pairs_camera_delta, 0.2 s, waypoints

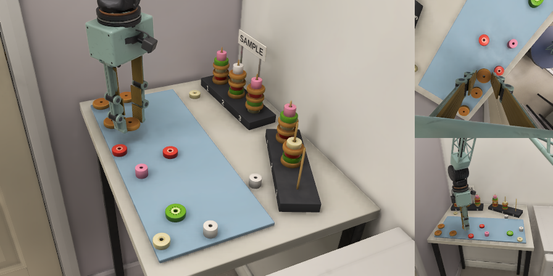R -184 -50 1060, -2 81 59, -61 45 -65, 47. Camera 659, 2 -81 -58

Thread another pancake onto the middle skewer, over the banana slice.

position x=+53 y=-5 z=-20 rotation rx=+0.0 ry=-1.2 rz=-0.9 grip=-1
